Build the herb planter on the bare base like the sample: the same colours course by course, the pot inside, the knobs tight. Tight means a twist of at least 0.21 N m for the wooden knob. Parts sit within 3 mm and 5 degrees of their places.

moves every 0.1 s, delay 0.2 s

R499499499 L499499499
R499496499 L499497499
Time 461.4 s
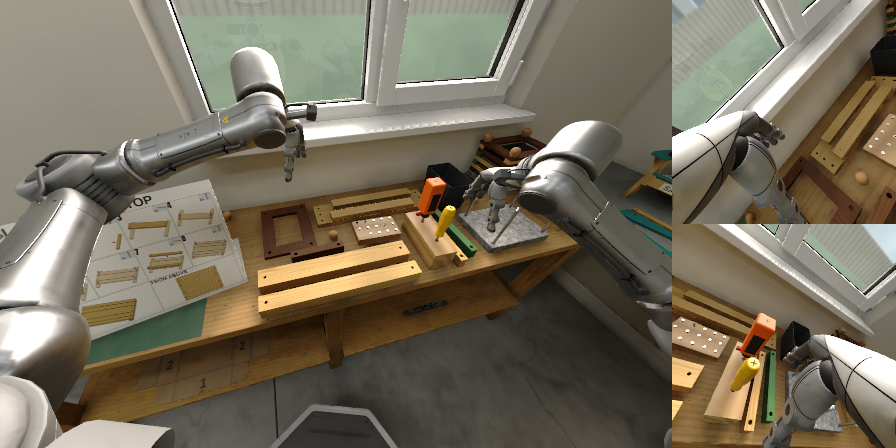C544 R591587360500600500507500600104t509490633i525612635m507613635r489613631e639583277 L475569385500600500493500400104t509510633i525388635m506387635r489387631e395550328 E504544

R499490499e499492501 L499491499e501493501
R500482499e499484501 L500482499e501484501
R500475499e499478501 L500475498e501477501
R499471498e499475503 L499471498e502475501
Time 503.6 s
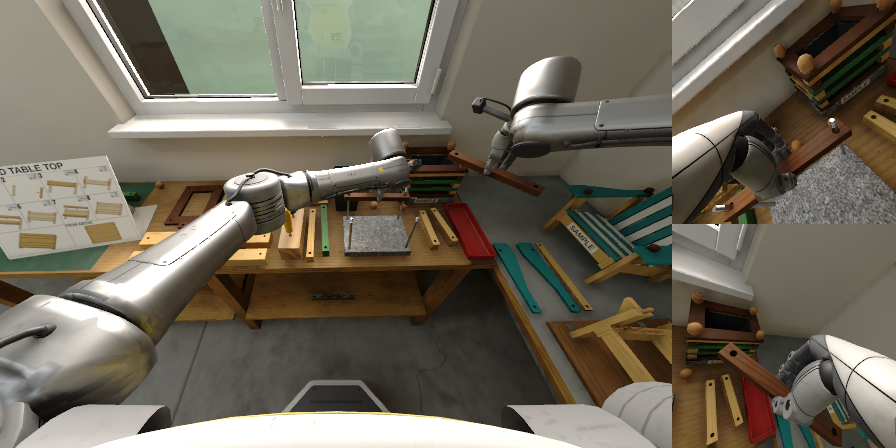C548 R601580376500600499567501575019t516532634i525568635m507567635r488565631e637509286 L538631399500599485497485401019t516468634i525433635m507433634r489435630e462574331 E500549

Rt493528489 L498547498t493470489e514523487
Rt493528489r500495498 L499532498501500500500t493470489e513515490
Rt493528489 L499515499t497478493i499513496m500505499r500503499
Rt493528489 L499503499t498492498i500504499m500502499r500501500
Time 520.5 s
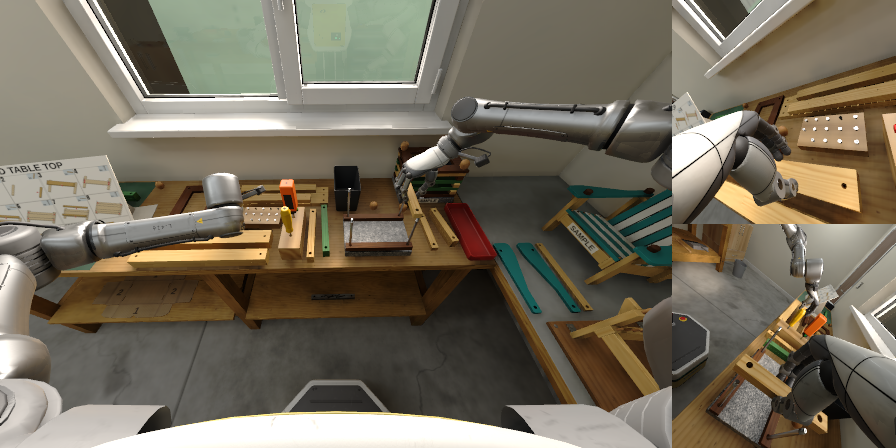C548 R559609381500600500400500493019t516533634i525568635m507568635r489566632e624532313 L422632375500600500564500423035t514475634i525424635m507424635r489423632e369572298 E500549

R503508499t503528489
R501508499t503528489
R500507499t503528489
Rt503528489
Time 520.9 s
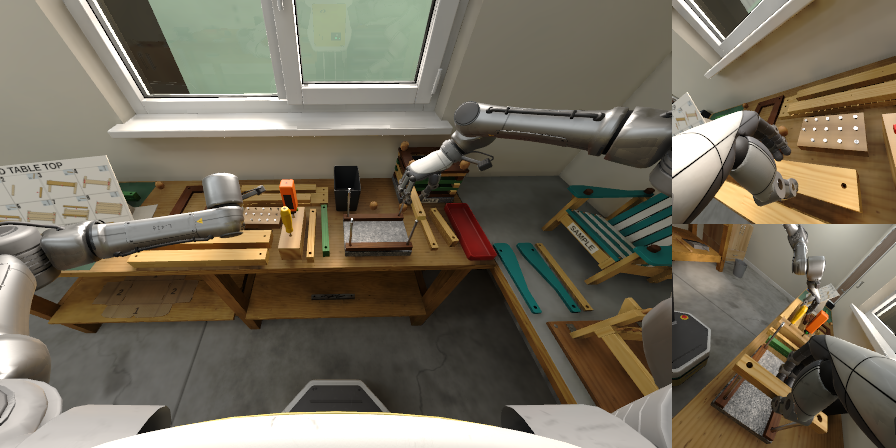C548 R562612381500600500400500493019t516533634i525568635m507568635r489566632e624534313 L422632375500600500564500423035t514475634i525424635m507424635r489423632e369572298 E500549

Rt503528489
Rt503528489
Rt503528489r500494497
R499500499500499498500t503528489
R496502499500499494500t503528489
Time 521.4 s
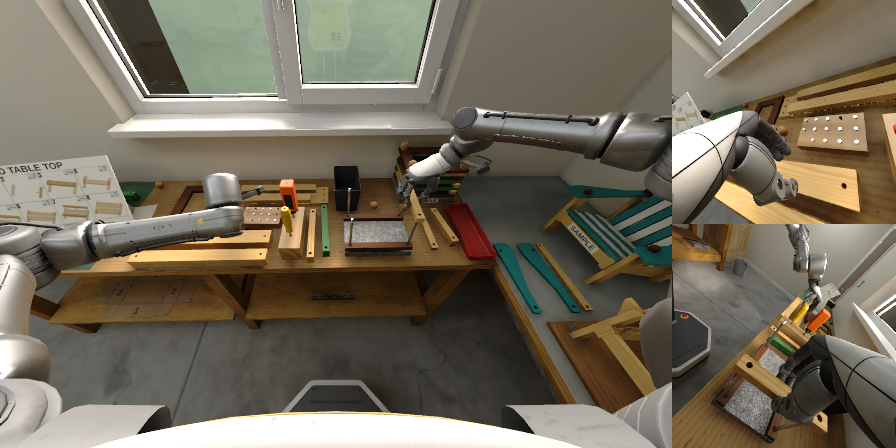C548 R562615381500600500400500493019t516533634i525568635m507568635r489566632e624535313 L422632375500600500564500423035t514475634i525424635m507424635r489423632e369572298 E500549

R495504499501499493500t503528489r500495498
R497505498501500495500t503528489
R499505497t503529489
R499504495500500500500t503529488i497484494
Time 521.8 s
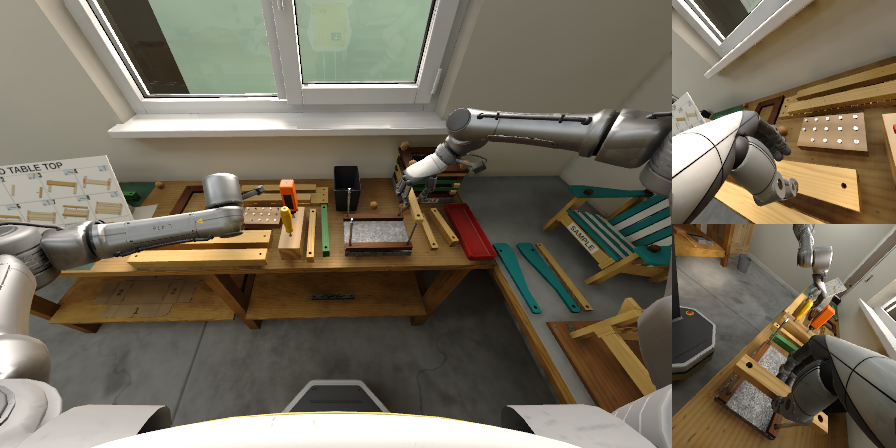C548 R561616381506600500400506492019t516533634i525568635m507567635r489566631e622534314 L422632375500600500564500423035t514475634i525424635m507424635r489423632e369572298 E500549

R500511495500500502500t503530488e498506503
R501526498500500504500t503530488
R501540499499500505500t503530488
R501546500500500505500t503530488
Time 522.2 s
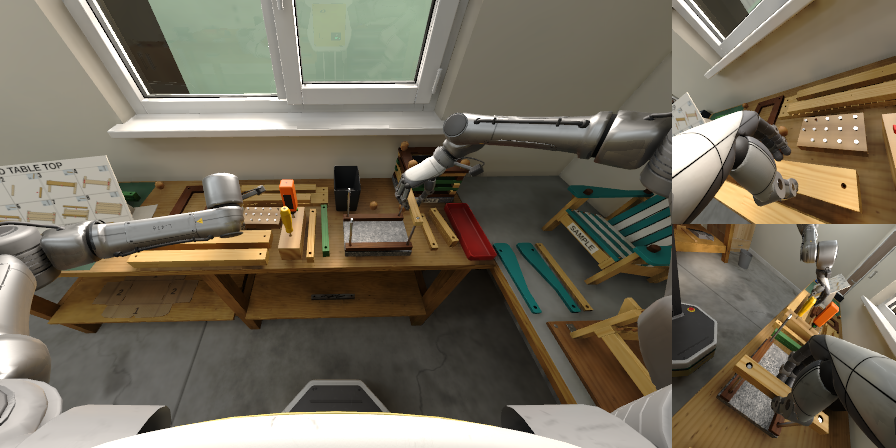C548 R561619380506600501400506493019t516533634i524567635m507567635r489566631e622536315 L422632375500600500564500423035t514475634i525424635m507424635r489423632e369572298 E500549

R501545500500500504500t503530488e492533506
R501544499t503530488e490530507
R500537499t503530488i499483494e490526506
R500524498t503530488e493518504
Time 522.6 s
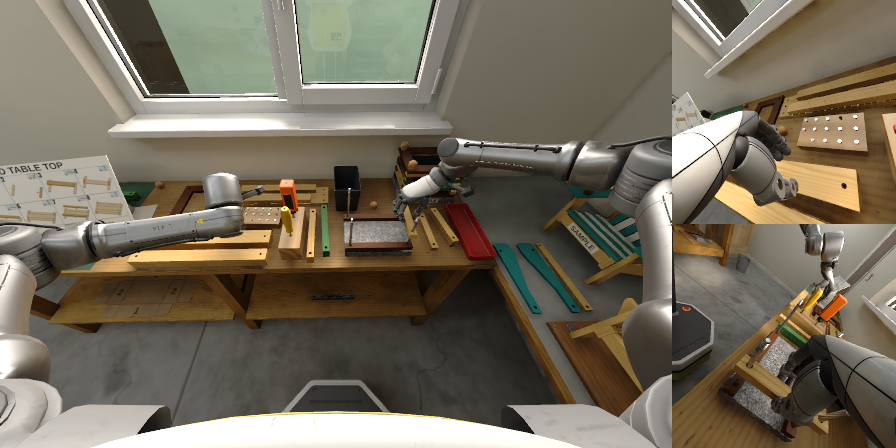C548 R561636381500600499400500493019t516533634i524568635m507567635r489566631e621547316 L422633375500600500564500423035t514475634i525424635m507424635r489423632e369572298 E500549

R500507499t501517495i499491497m500496499r500498499
R500501498t500502500i499499500m500499500r500499500
Rt500499500i499501500m500501500r500501500
hold
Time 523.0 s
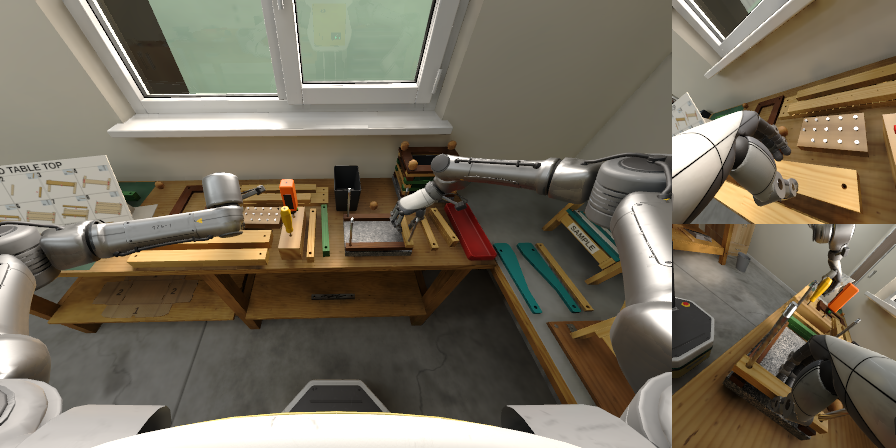C548 R562646381500600500400500493019t516532634i525568635m507568635r489567631e619553317 L422632375500600500564500423035t514475634i525424635m507424635r489423632e369572298 E500549

Ri500501500m500501500r500501500
Rt500500499i500501500m500501500r500501500
Rt499497500i500505500m500504500r500504500
Rt499493500i500507500m500507500r500508500
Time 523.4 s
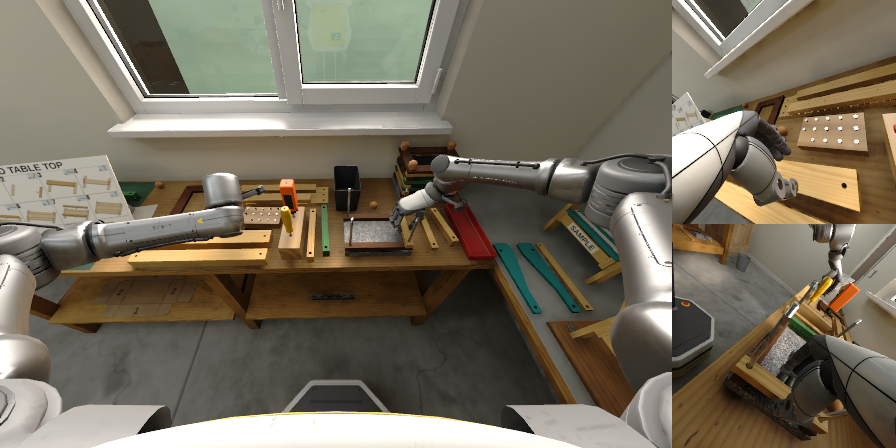C548 R562646381500600500400500493023t515530634i524570635m507569635r488568631e619553317 L422632375500600500564500423035t514475634i525424635m507424635r489423632e369572298 E500549

R500499499t499494500r500508500
Rt500497500
hold
hold
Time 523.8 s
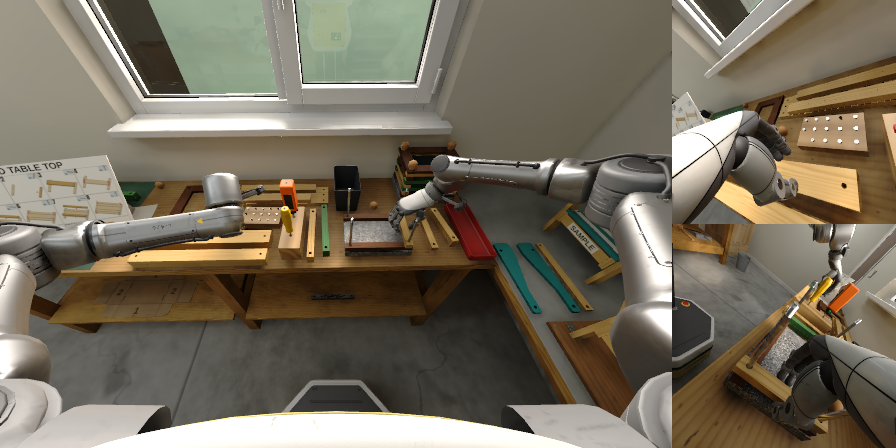C548 R562646381500600500400500493035t514525634i524576635m507575635r488575631e619553317 L422632375500600500563500423035t514475634i525424635m507424635r489423632e369572298 E500549

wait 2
R500487499
R502474498t500501500i501499500m500499500r500499500
R511461496m499500500r500497500
R522460494t500508499i500496499m500498500e515477489
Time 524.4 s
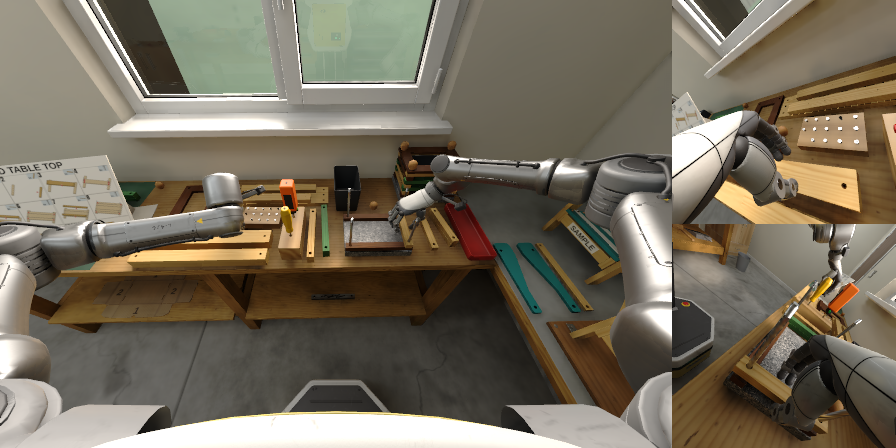C548 R562645381500600500400500493036t514524634i524577635m507576635r488577631e619552317 L422632375500600500564500423035t514475634i525424635m507424635r489423632e369572298 E500549

R533479501500499500500t500500501i500499500m500499500r500499500e510491492
R540505509t500502500i500498500m500498500r500499500e500511499
R543522513499499500500t500509498i499495499m500497499e493525506
R541524513499499500500t500501500i500499500m500499500e490525507
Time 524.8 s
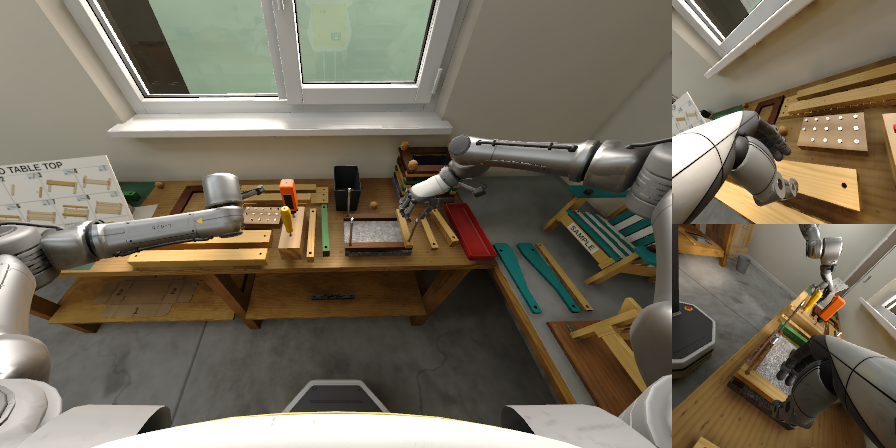C548 R569631380500600501400500492030t515529634i525574635m507575635r488574631e625544313 L422632375500600500563500423035t514475634i525424635m507424635r489423632e369572298 E500549

R532520509t500503500i500499500m500499500e490520506
R522511505501499499500t499495501i500502501m500501501
R511504501501499499500
hold
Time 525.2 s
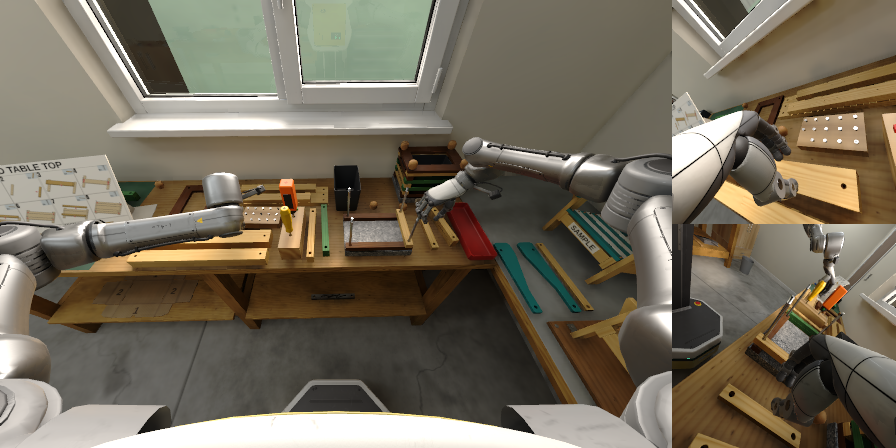C549 R586641385499600499400499491025t515531634i525572635m507573635r489574631e622553314 L422632375500600500564500423035t514475634i525424635m507424635r489423632e369571297 E500549

R500499500
hold
hold
R499508499
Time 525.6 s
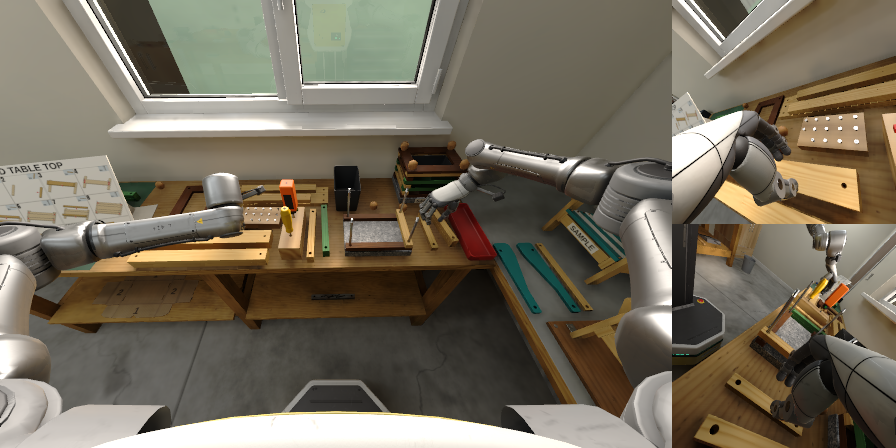C548 R588642386500600500400500490029t515528634i524573635m507574635r489574631e622554315 L422632375500600500564500423035t514475634i525424635m507424635r489423632e369572298 E500549

R500518499
R500529499
R501533500
R500529499
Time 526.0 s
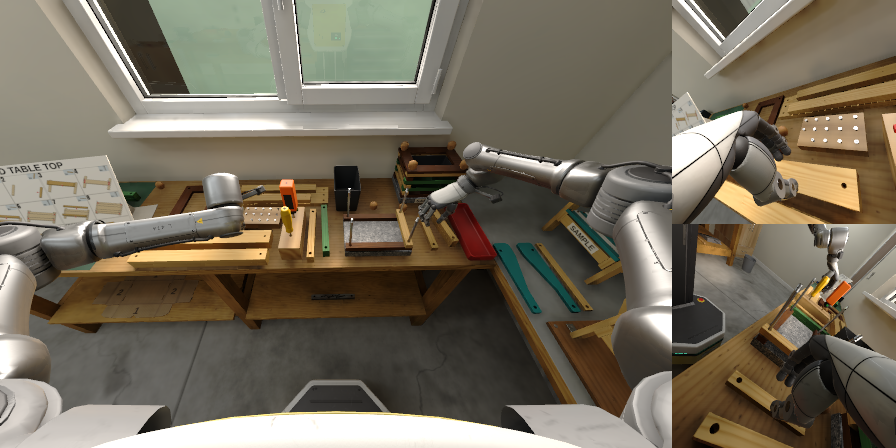C548 R588647387500600500400500490029t515528634i524573635m507574635r489574631e620559316 L422632375500600500564500423035t514475634i525424635m507424635r489423632e369572298 E500549

R499520499
R499509499e490507506
hold
hold
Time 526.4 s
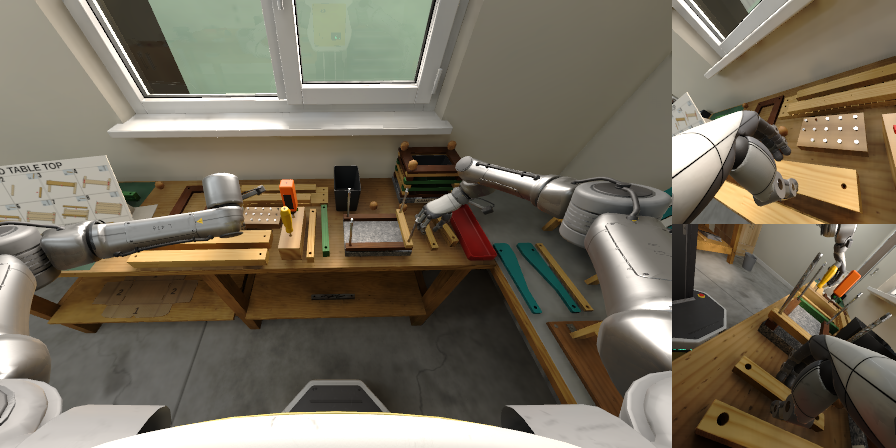C548 R588658387500600500400500490029t515528634i524573635m507574635r489574631e616566317 L422632375500600500563500423035t514475634i525424635m507424635r489423632e369572298 E500549

Rt500501500i500498500m500498500r500499500
R500499498t501504500i500495500m500495500r500496500
Ri500495500m500495500r500496500
R500499498500499500500t501504500i500495500m500494500r500496500
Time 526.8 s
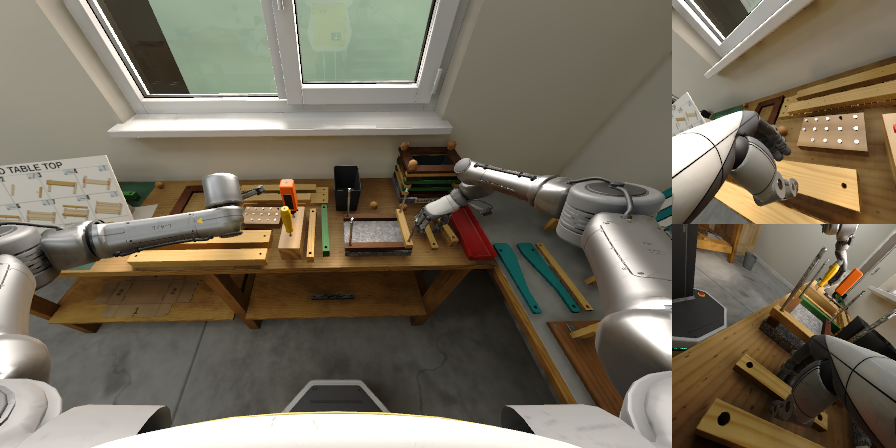C548 R588658387500600500400500490026t515529634i524571636m507571636r489572631e616565317 L422632375500600500564500423035t514475634i525424635m507424635r489423632e369572298 E500549

R500499499t499500500i500499500m500499500r500495500
Rt501512497i499493498m500497499r500494500
Rt502524492i499487495m500494497
Rt503532487i498483493m500492496r500496499
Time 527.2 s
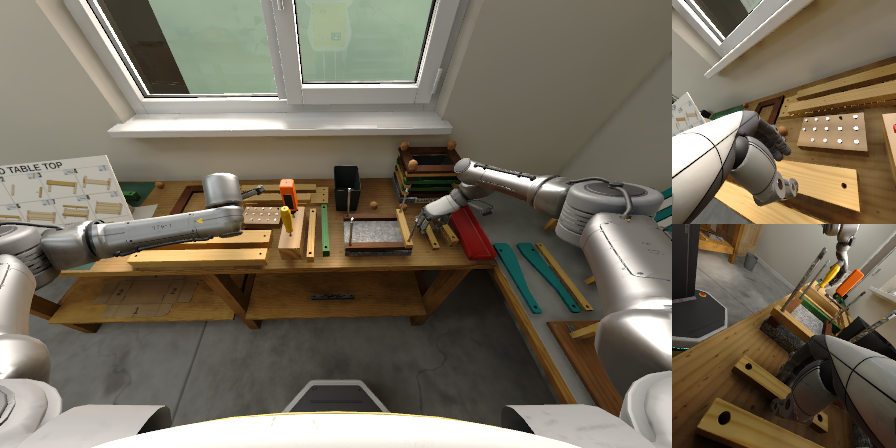C548 R588658387500600500401500489021t515531634i524568636m507568636r489567631e615565317 L422632375500600500564500423035t514475634i525424635m507424635r489423632e369572298 E500549

Rt503530488r500495498
Rt503531488i498482494m499491497r500494498
Rt503530488
Rt503530488
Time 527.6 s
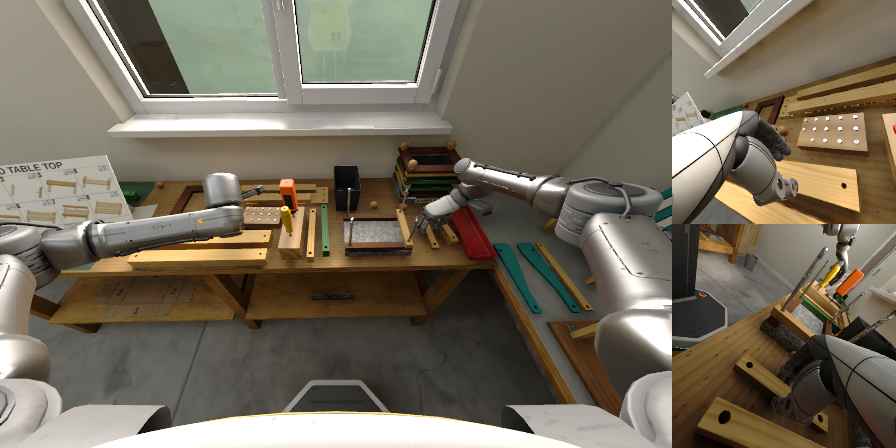C548 R588658387500600500401500489019t516533634i524568635m507567635r488566631e615565317 L422632375500600500564500423035t514475634i525424635m507424635r489423632e369572298 E500549

Rt503530488
Rt503529489i498483494m500492496
Rt502527490i498484494r500495498
Rt502526491i498485495m500493497
R500499498t502526491
Rt502525491i498486495r501496499
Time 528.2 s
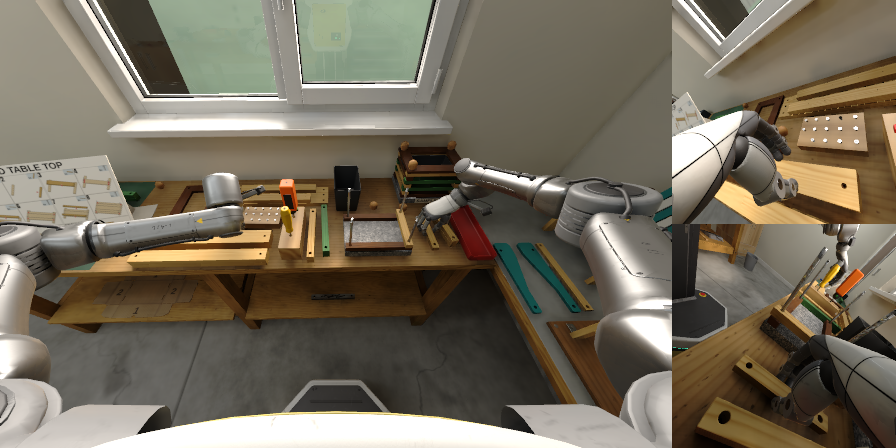C548 R588658387500600500401500489019t516533634i525567635m507567635r488566631e615565317 L422632375500600500564500423035t514475634i525424635m507424635r489423632e369572298 E500549

Rt502525491
Rt502525491
Rt502526491r500495498
R499492498t502526490
R499480498t502526490
R497463498t502526490
R492450498t502527490i499485494e512469497
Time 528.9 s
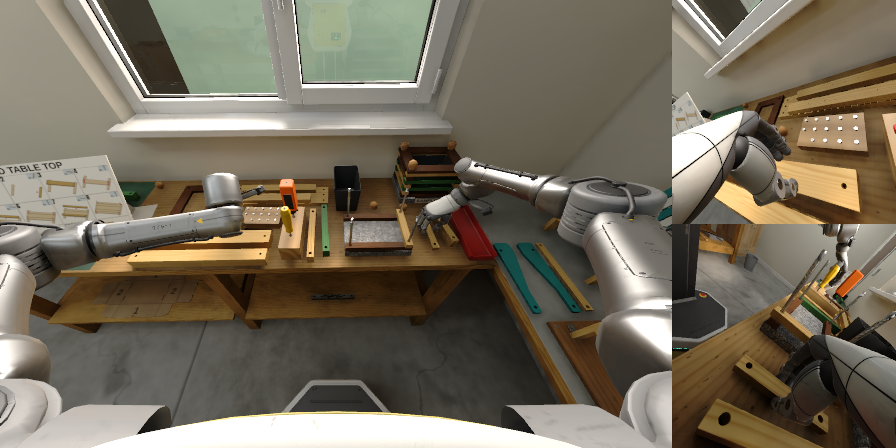C548 R588657386500600500401500489019t516532634i524567635m507567635r489566631e616565317 L422632375500600500564500423035t514475634i525424635m507424635r489423632e369572298 E500549

R487443498t502527490e511465496
R484441498t502528489e508465497
R484442498t502529489i498484494e506467497
R485442498t502529489e503469497
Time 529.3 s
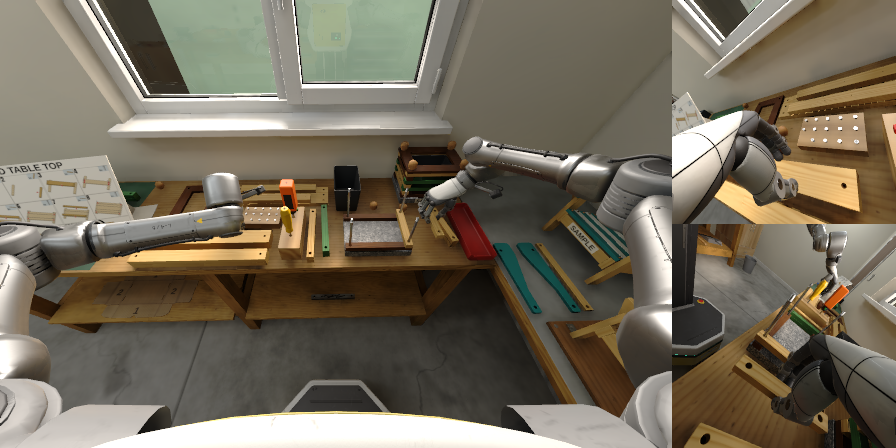C548 R584634386500600500401500489019t516532634i525567635m507567635r489566631e623549314 L422632375500600500564500423035t514475634i525424635m507424635r489423632e369572298 E500549

R482444497500501500500t502530489i497484494e502470497
R476448496t502529489e499474499
R464460495t502529489e493480504
R452474496t502529489e487487510
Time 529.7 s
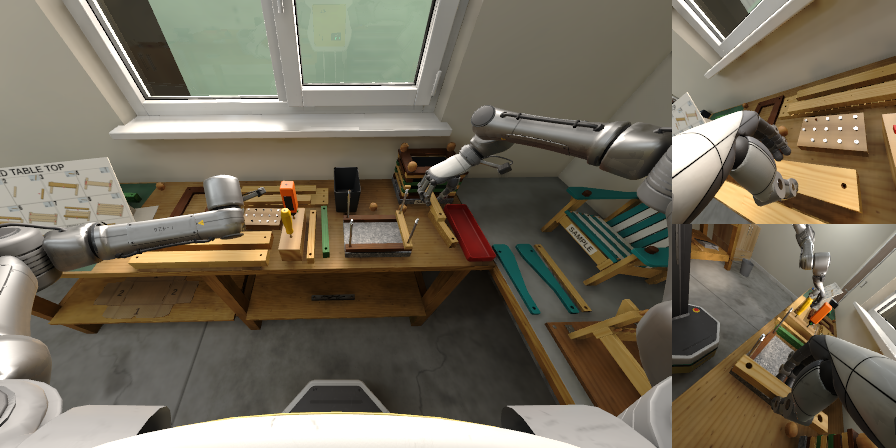C548 R576612385501600501400501490019t516533634i524567635m507567635r489566631e626536312 L422633375500600500564500423035t514475634i525424635m507424635r489423632e369572298 E500549

R443490494499501501500t502529489e482493515
R441496494t502529489e480496516
R441499493t502529489e477499519
R441501493t502529489e475498518
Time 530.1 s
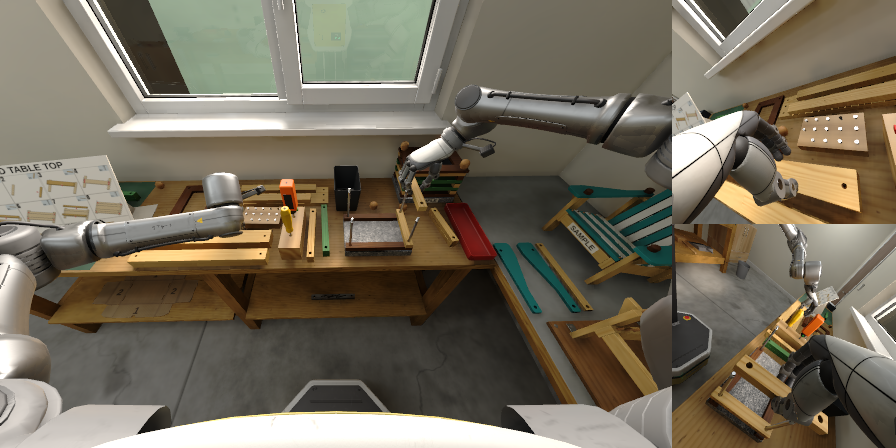C548 R555605383500600500400500491019t516533634i524567635m507567635r489566631e620530316 L422632375500600500564500423035t514475634i525424635m507424635r489423632e369572298 E500549

R441502493501501500500t502529489
R442503494t502529489
R443505493500501501500t502529489e468503520
R445506494t502529489e466502519
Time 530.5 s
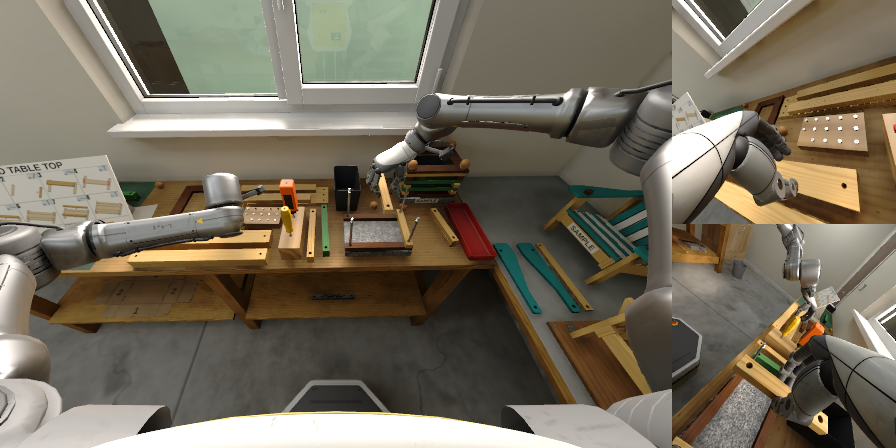C548 R531606381501600500400501492019t516533634i524567635m507567635r489566631e610529323 L422632375500600500564500423035t514475634i525424635m507424635r489423632e370572298 E500549

R453506494t502529489e469502516
R465503496t502529489
R480502496t502529489
R493500498t502529489
